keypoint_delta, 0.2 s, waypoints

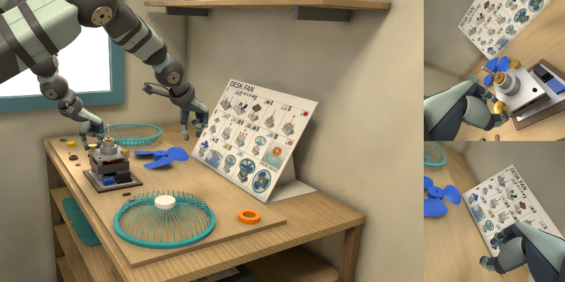R -40 305 1034, 0 100 0, 67 0 74, 17, tips 12 19 104, 13 60 106, 5 37 62, -9 34 55. L -331 367 1100, -1 100 -1, -68 -2 -74, 12, tips 13 -22 105, 13 -57 105, 6 -36 53, -8 -34 48. Base. Camera 469, 1 30 96, 100 -4 0

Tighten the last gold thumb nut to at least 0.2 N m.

R500500499504500504498500497t500500500i499500500m500500500r500500499 L500499499512501489489500512t500501500i500499500m500500500r500500500 B500500500
